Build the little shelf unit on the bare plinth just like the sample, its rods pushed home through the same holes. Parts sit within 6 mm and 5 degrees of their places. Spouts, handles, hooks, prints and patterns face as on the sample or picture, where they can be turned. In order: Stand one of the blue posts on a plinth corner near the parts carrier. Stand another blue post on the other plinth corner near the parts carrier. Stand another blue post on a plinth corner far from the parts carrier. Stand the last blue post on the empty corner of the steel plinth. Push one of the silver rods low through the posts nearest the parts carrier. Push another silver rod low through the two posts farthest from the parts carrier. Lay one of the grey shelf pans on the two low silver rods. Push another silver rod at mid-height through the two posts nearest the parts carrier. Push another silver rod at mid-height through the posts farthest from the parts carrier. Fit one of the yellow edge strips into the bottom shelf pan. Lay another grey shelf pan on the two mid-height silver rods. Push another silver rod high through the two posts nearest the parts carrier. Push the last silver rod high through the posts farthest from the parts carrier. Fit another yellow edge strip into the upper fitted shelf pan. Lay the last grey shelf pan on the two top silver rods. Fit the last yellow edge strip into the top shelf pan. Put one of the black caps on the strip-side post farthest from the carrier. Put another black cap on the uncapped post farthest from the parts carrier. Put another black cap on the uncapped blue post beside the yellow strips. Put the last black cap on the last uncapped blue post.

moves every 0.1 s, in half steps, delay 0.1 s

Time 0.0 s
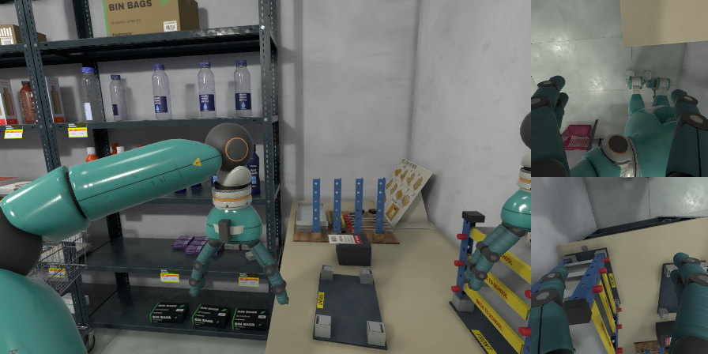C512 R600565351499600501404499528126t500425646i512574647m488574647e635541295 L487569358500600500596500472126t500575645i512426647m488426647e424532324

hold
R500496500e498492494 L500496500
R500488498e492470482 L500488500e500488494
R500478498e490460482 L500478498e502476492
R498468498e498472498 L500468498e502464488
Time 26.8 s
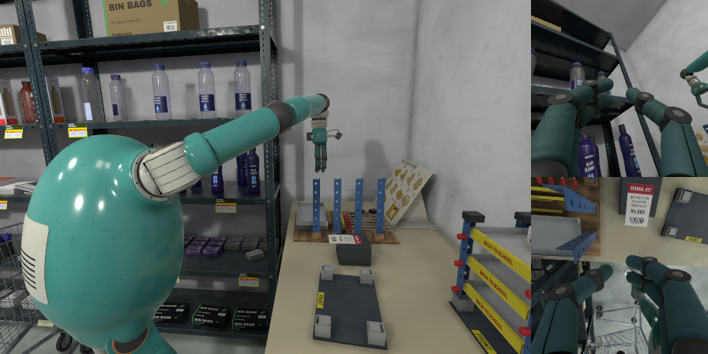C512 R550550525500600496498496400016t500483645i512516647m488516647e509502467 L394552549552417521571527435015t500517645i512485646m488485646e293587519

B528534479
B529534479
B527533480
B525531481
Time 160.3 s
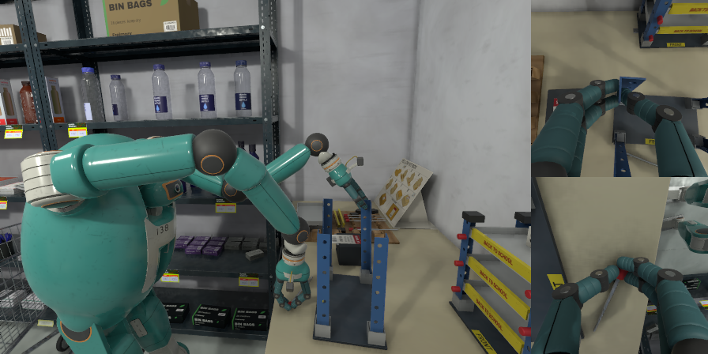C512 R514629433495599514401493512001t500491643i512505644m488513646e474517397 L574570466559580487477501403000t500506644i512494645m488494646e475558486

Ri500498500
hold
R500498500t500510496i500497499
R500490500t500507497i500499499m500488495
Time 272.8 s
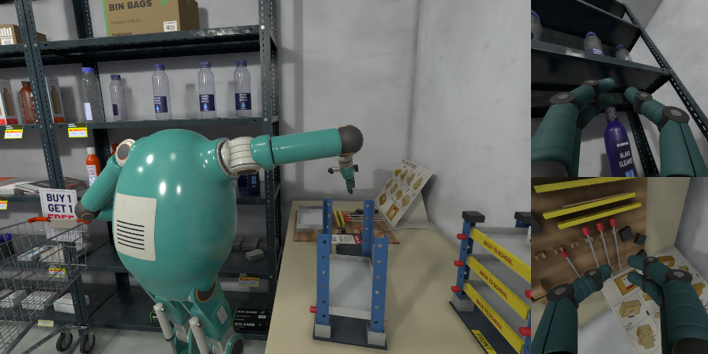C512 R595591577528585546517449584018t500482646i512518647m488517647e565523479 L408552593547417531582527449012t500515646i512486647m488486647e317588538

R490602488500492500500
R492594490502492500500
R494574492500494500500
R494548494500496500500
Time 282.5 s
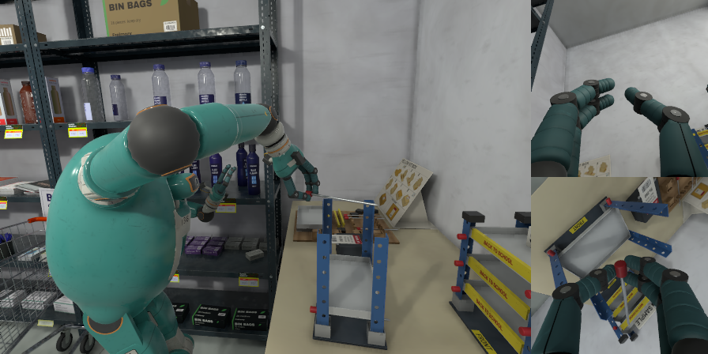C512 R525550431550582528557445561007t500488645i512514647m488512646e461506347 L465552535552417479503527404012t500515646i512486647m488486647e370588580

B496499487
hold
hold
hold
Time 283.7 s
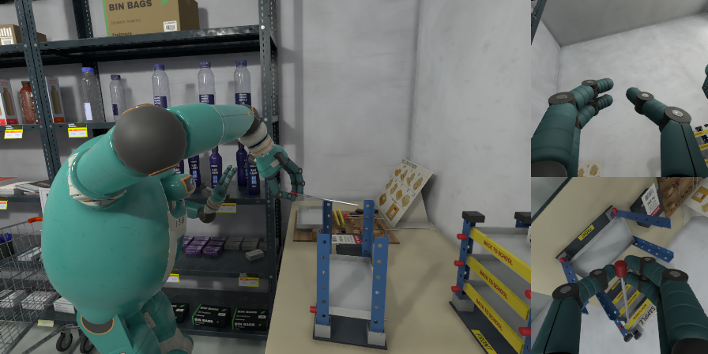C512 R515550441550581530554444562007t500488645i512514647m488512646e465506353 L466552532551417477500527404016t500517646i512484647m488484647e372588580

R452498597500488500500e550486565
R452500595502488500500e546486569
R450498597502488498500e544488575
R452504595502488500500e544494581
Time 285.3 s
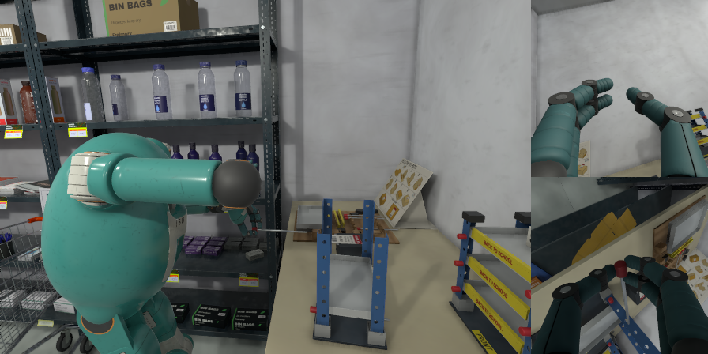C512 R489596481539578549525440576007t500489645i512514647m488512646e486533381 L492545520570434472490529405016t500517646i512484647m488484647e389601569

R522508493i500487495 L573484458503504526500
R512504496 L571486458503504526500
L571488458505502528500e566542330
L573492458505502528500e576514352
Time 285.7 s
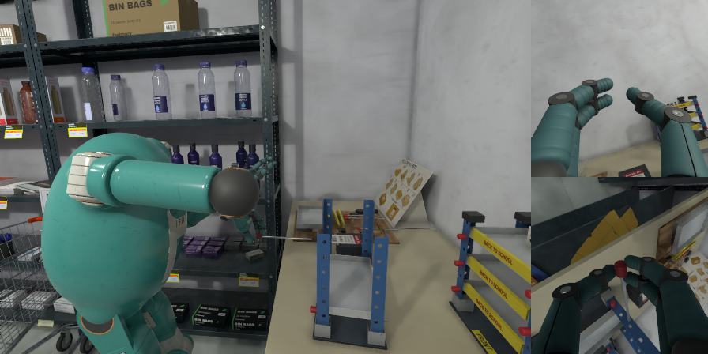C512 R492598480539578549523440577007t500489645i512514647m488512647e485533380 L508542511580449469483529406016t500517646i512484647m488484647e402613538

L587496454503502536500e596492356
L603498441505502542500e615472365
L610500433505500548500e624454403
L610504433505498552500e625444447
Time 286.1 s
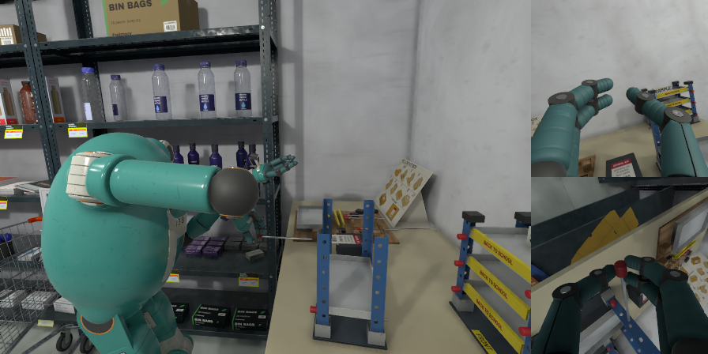C512 R492598480539578549523440577007t500489645i512514647m488512647e485533380 L528542500591473467474526407016t500517646i512484647m488484647e426608512

L608508435505496556500e625434477
L606514435505496558500e626422479
R502500500 L600518437508494560500e613408463
L593524440508490562500e603396455
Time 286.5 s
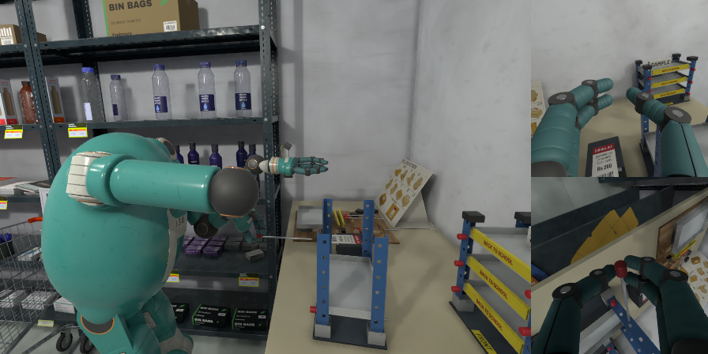C512 R492598480539578549523440577007t500489645i512514647m488512647e485533380 L552545486594513469467516407016t500517646i512484647m488484647e452592506

L581520442508488562500
L571524446508488562500
L555518455507488556500
L541516463507488550500
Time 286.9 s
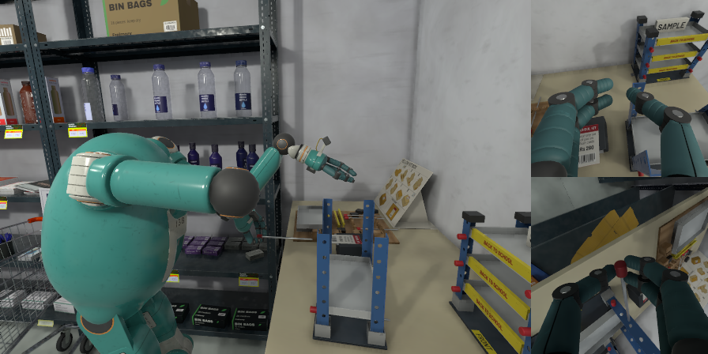C512 R493598480539578549523440577007t500489645i512514647m488512647e485533380 L569552474580555477469505405016t500517646i512484647m488484647e470566498

L533514469507488544500
L527510473507490538500
L518506482505492530500
L508504490502496516500
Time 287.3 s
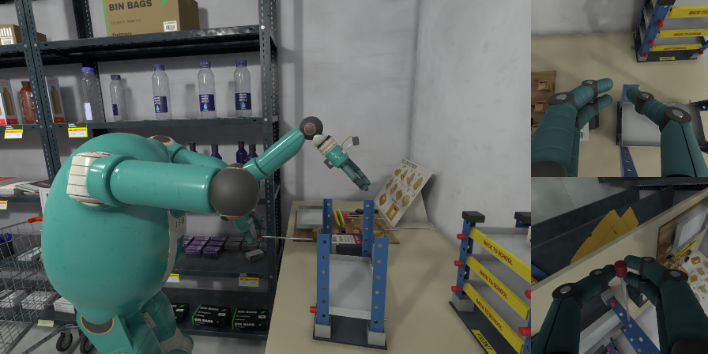C512 R493598480539578549523440577007t500489645i512514647m488512647e485533380 L575555467563576485476501403016t500517646i512484647m488484647e476547496

hold
hold
L500500502500500500500
hold
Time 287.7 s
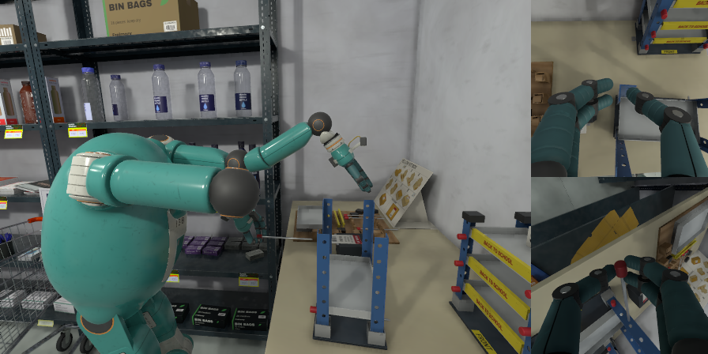C512 R493598480539578549523440577007t500489645i512514647m488512647e485533380 L575555466557581487477500403016t500517646i512484647m488484647e478539496

hold
hold
R500500502
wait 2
L500502500
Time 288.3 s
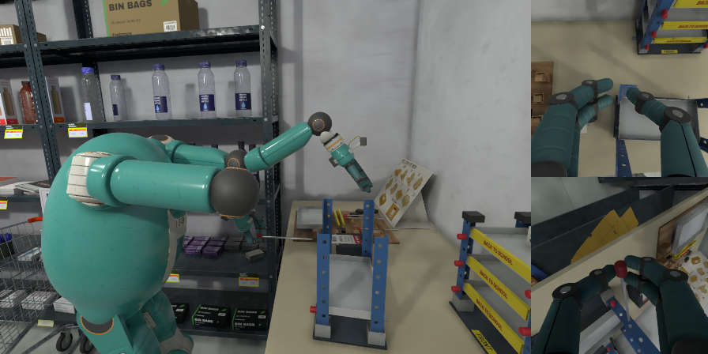C512 R493598480539578549523440577007t500489645i512514647m488512647e486533380 L575555466557581487477500403016t500517646i512484647m488484647e478539496

Rm500494497 L498512500
L494524498
L494534498
L496536498
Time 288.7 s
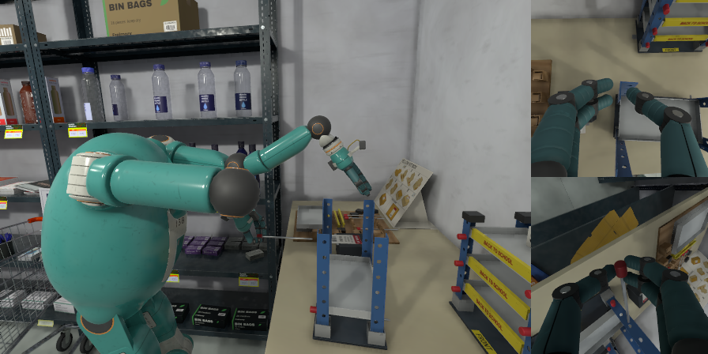C512 R493598480539578549523440577007t500488645i512514647m488512646e486533380 L574560466557581487477500403016t500517646i512484647m488484647e477543496

L498536500
L500536500
L500532500
L500526500
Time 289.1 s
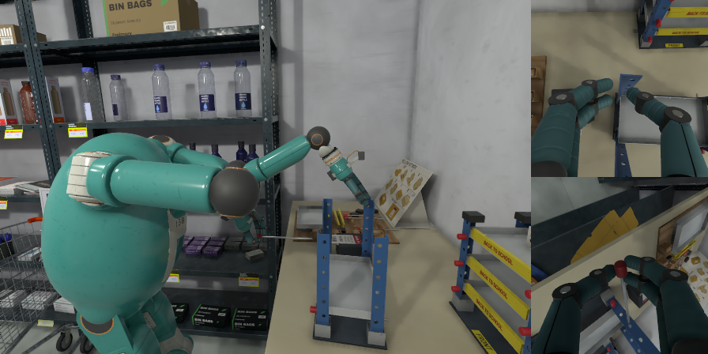C512 R493598480539578549523440577007t500488645i512514647m488512646e486533380 L574567466557581487477500403016t500517646i512484647m488484647e476549496

L500514500
hold
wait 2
Lt500495500i500504500m500504500
Lt500494500i500505500m500505500
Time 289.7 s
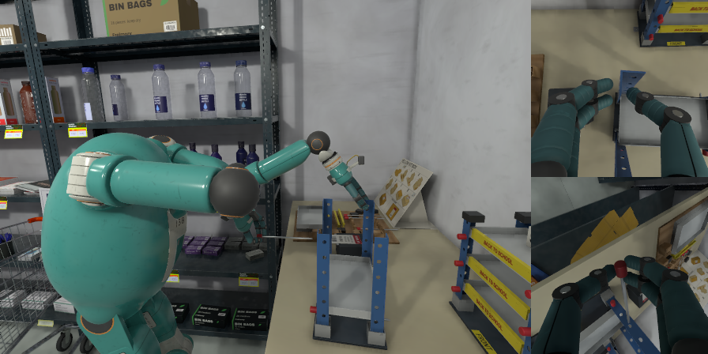C512 R493598480539578549523440577007t500488645i512514647m488512646e486533380 L574569466557581487477500403016t500517646i512484647m488484647e475550496

Lt500494500i500505500m500505500
Lt500494500i500505500m500505500
Lt500494500i500505500m500505500
Lt500494500i500505500m500505500
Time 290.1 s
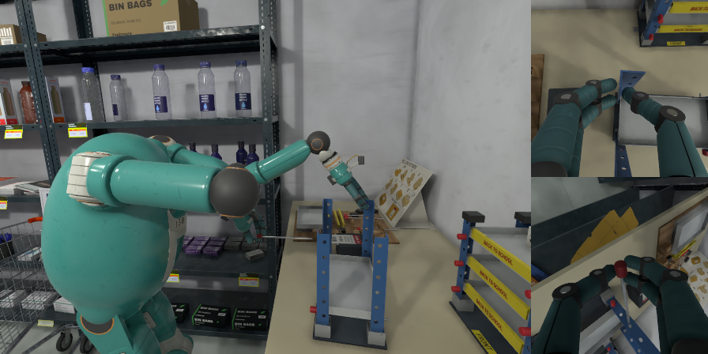C512 R493598480539578549523440577007t500488645i512514647m488512646e486533380 L574569466557581487477500403003t500510646i512490647m488490647e475550496

Li500506500m500505500
Lt500494497i500505498m500504498
Lt500484490i500512493m500511494
Lt500475484i500519489m500517490
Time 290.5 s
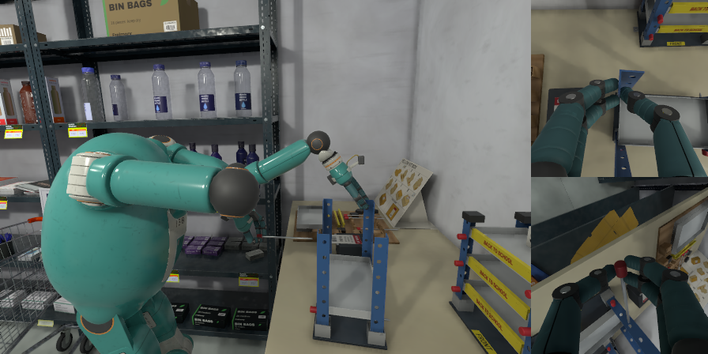C512 R493598480539578549523440577007t500488645i512514647m488512646e486533380 L574569466557581487477500403000t500507646i512492648m488494646e475550496

Lt500474483i500521488m500516491
L498500500t500478486i500519490m500514493
L492500502t500482490i500516492m500510495
L486504502
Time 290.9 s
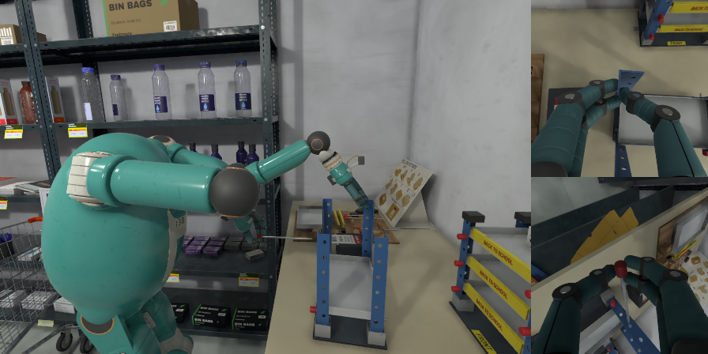C512 R493598480539578549523440577007t500488645i512514647m488512646e486533380 L574569466557581487477500403000t500505645i512492646m488495645e475551495

L486510502
L490516502500500502500t500480488i500518491m500512494
Lt500478486i500520489m500514493
Lt500475484i500522488m500516492
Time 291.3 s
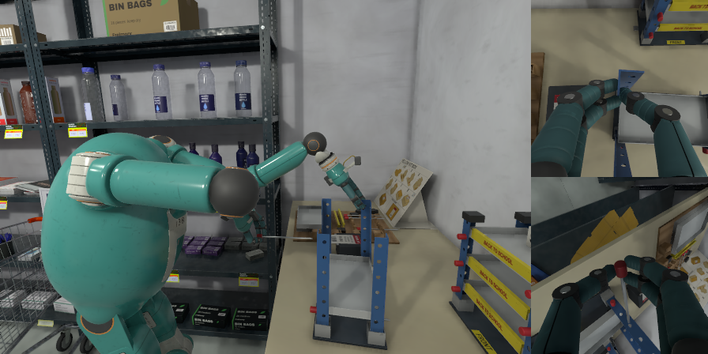C512 R493598480539578549523440577007t500488645i512514647m488512646e485533380 L572570466558580487478500403000t500506645i512492646m488495645e474554495

hold
Lt500476485
R502498500
R512496498
R522494495502498502500
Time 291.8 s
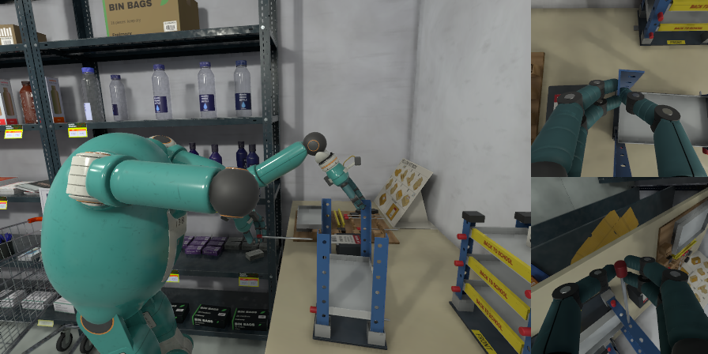C512 R493598480539578549524440577007t500488645i512514647m488512646e485533380 L572570466558580487478500402000t500505645i512493646m488495645e474554495

R528494495
R530494495500498502500
R526496497500500502500
R520500497
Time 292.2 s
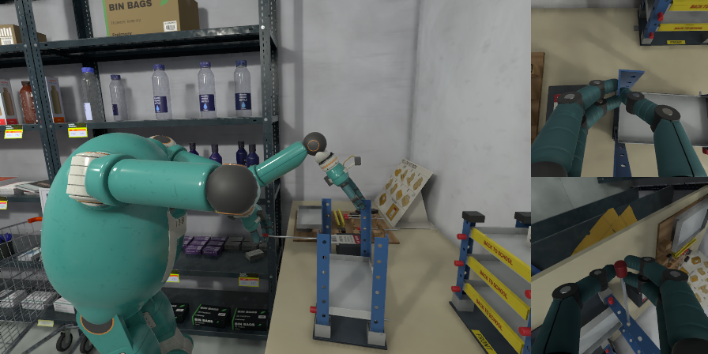C512 R499597479537578550524440577007t500488645i512514647m488512646e485531378 L572570466558580487478500402000t500505645i512493646m488495645e474554495

R518502498
R518500496
R518498496
R516496496
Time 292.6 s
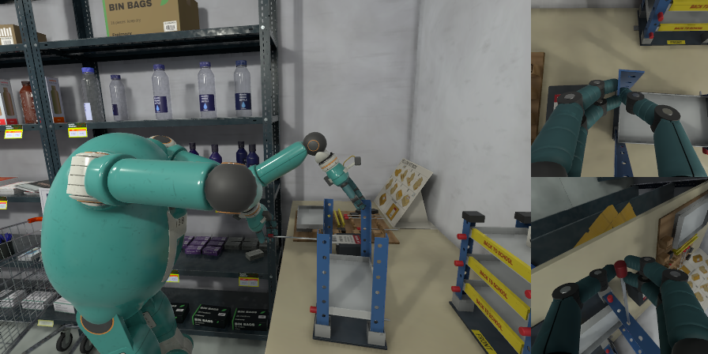C512 R503597478536579550524440576007t500488645i512514647m488512646e484530377 L572570466558580487478500402000t500505645i512493646m488495645e474554495

R512498498500500500500
R510498498t500512494i500486494m500494498
Rt500514494i500485494m500493498
Rt500516493i500483493m500491497
Rt500518491i500481492m500489496
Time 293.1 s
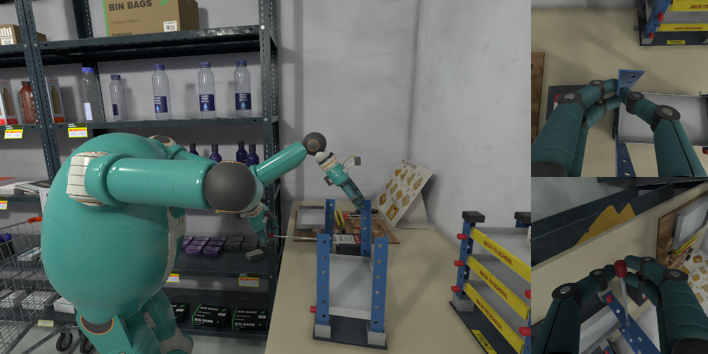C512 R503597478536579551524440576006t500489645i512513647m488511646e484530377 L572570466558580487478500402000t500505645i512493646m488495645e474554495

R514500496t500520490i500480491m500488495 Li500522488m500515493
R520500495
R524500493
R526498493t500520489i500480491
hold
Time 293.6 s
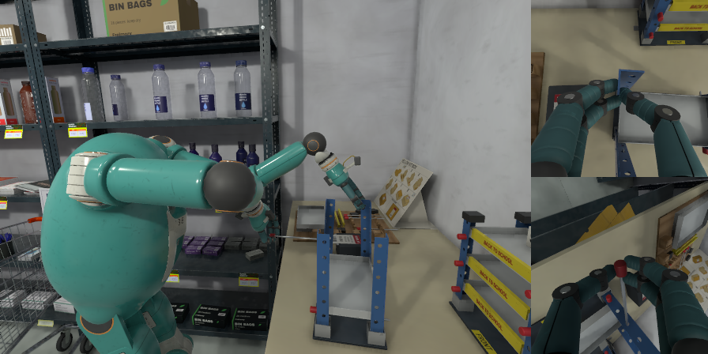C512 R504597478535579551524440576006t500489645i512513646m488511646e484529376 L572570466558580487478500402000t500505645i512493646m488496645e474554495

hold
hold
R528500489
R542502487e498486496
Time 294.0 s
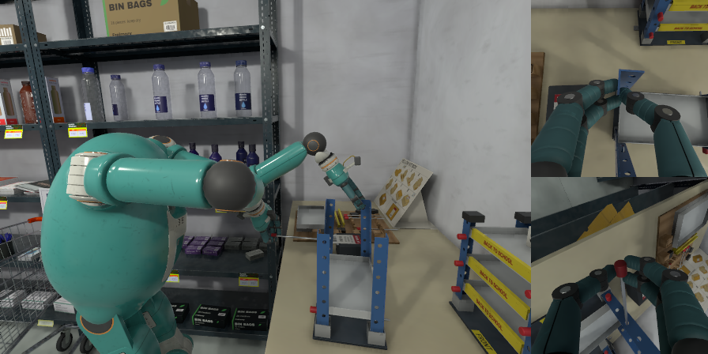C512 R505597478535579551524440576006t500489645i512513647m488511646e484529376 L572570466558580487478500402000t500505645i512493646m488496645e474554495

R554502483500500496500
R560500480498500494500
R561502478
R562500482498500496500
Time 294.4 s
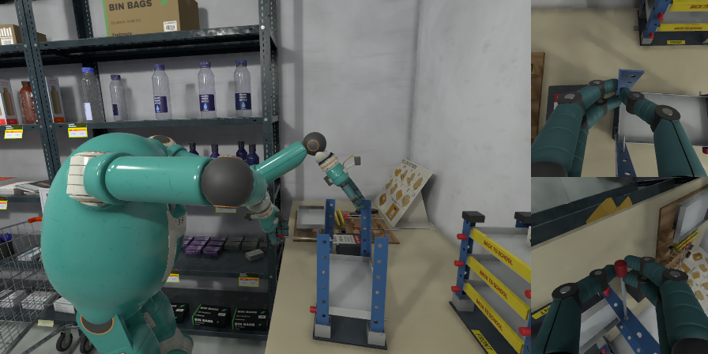C512 R513597476536578551522440577006t500489644i512513646m488511646e484527375 L572570466558580487478500402000t500505645i512493646m488496646e474554495

R562500482500500494500
R562502480500500494500
R561502478
R560500480498500496500
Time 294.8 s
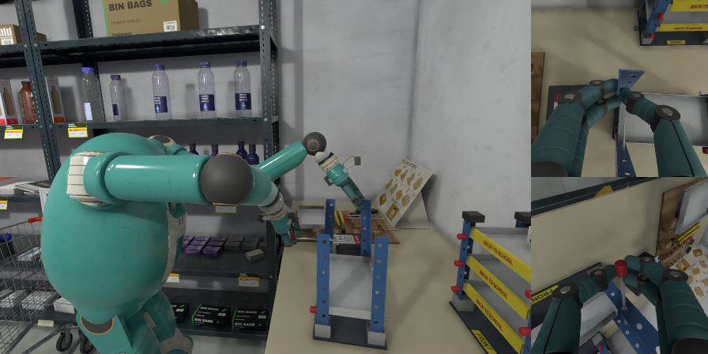C512 R522598473537578551520440577006t500489644i512513646m488511646e483526375 L572570466558580487478500402000t500505645i512493646m488496645e474554495

R554500483
R546500485500500496500e502492506 Li500523487
R532500489500502496500
hold
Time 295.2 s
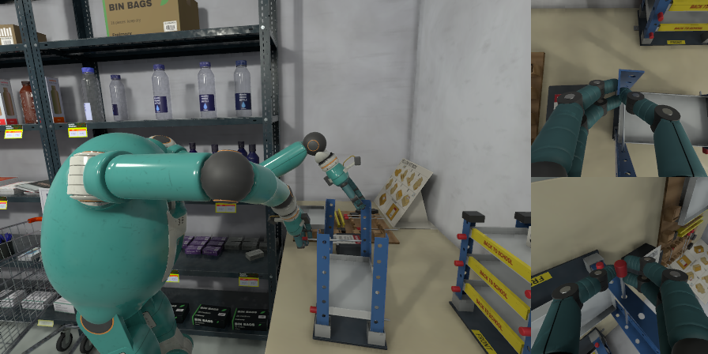C512 R531598471537577552518440577006t500489644i512513646m488511646e484525376 L572570466558580487478500402000t500505645i512493646m488496645e474554495

hold
R514500496
hold
R520500493500502500500
R526498493500504502500
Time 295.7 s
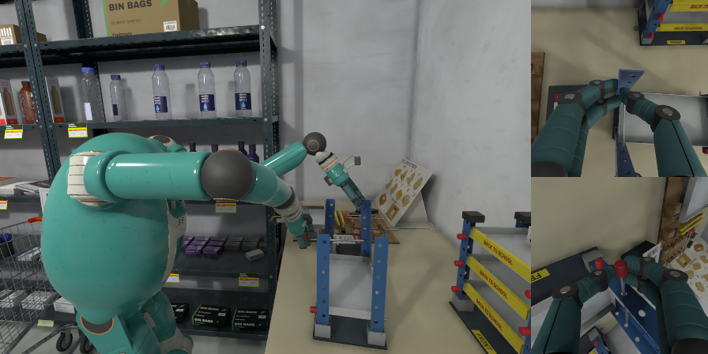C512 R532598471538577552519439577006t500489644i512513646m488511646e484524376 L572570466558580487478500402000t500505645i512493646m488496645e474554495

R530498493
R530498491
R530498491500502500500
R530500491
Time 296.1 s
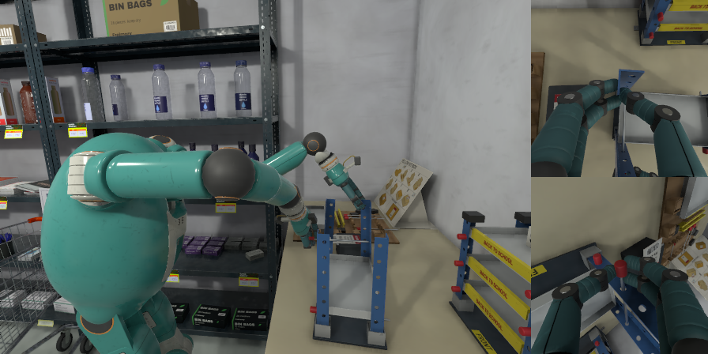C512 R536598470537577551520439577006t500489644i512513646m488511646e484524377 L572570466558580487478500402000t500505645i512493646m488496645e474554495

R530500491
R526500491
R522500493
hold
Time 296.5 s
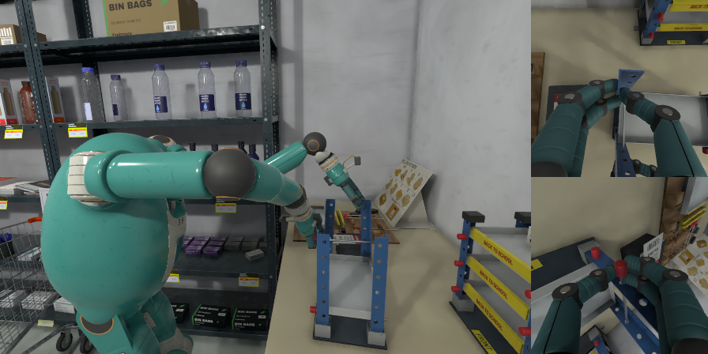C512 R539598469537578551521439577006t500489644i512513646m488511646e484524378 L572570466558580487478500402000t500505645i512493646m488496645e474554495

hold
hold
R508500496t500510496i500489496m500494498
R506498498t500499500i500499500m500499500
R504498498t500499500i500501500m500502500
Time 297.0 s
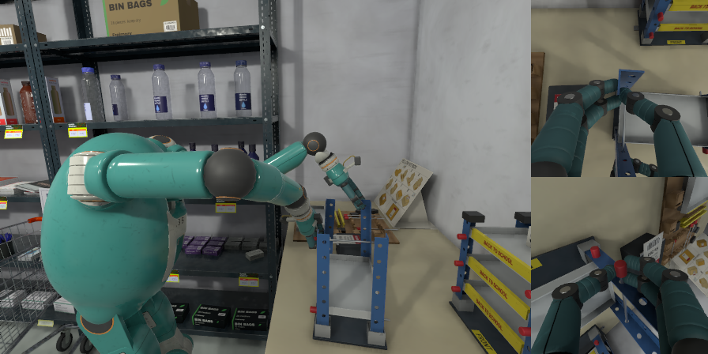C512 R539597469537577551521439577007t500488645i512514647m488511646e484524378 L572570466558580487478500402000t500505645i512493646m488496645e474554495

R502498500t500498500i500503500m500503500
Rt500497500i500504500m500505500
R498500502t500495500i500505500m500506501
R488500504t500495500i500503500m500507501
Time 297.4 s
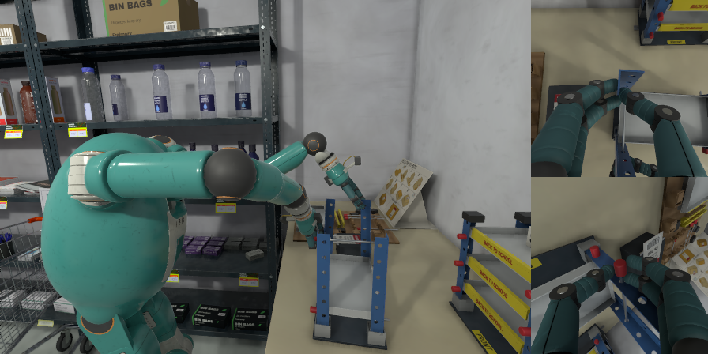C512 R539597469538577551521439577013t500485645i512517647m488513645e484524378 L572570466558580487478500402000t500505645i512493646m488496645e474554495

R476500507m500507501
R472496513m500503500
R476490519t500499500
R491482522e504484516
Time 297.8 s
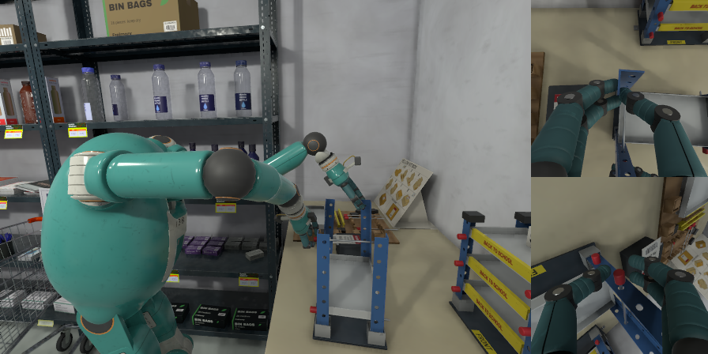C512 R534596472538577551521439577021t500481645i512519647m488520646e484524377 L572570466558580487478500402000t500505645i512493646m488496645e474554495

R507480522
R518484514
R524496501
R530498493 Li500524486m500514493
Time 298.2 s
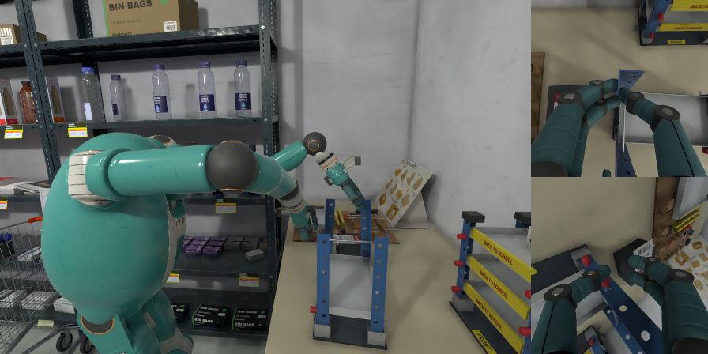C512 R535593475537578551521440577022t500480645i512519647m488519646e485521381 L572570466558580487478500402000t500505645i512493646m488496646e474554495

R538498489
R540498487t500500501
R538498489
R530498489
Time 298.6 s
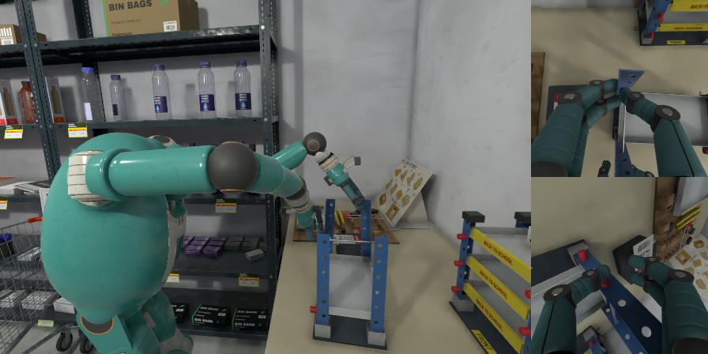C512 R539593474536578551522440577022t500480645i512519647m488519646e486522382 L572570466558580487478500402000t500505645i512493646m488496646e474553495

R530500489
hold
hold
R516500494
R502500496
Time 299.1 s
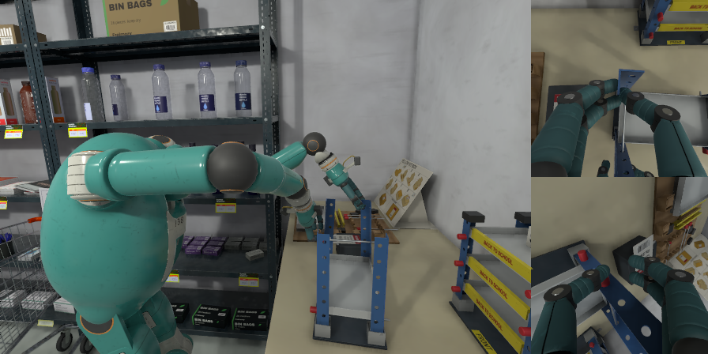C512 R539593474535578551523440577023t500479646i512519647m488519646e486522381 L572570466558580487478500402000t500505645i512493646m488496646e474553495

R490508492
R478516487t500501500
R478522483
R486520482e496502486
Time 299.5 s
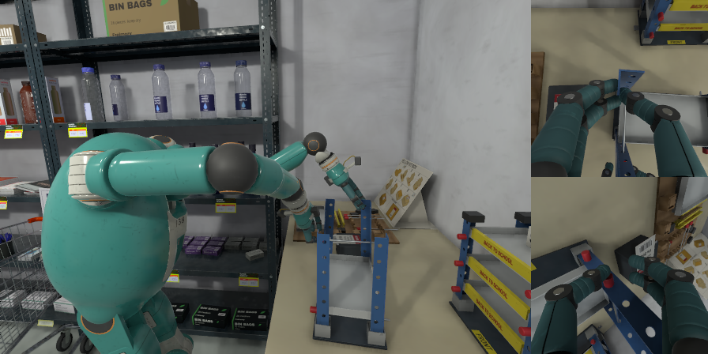C512 R536595472538578551521439577022t500480646i512519647m488519646e485523378 L572570466558580487478500402000t500505645i512493646m488496645e474554495

R494512490e498498494
hold
hold
hold
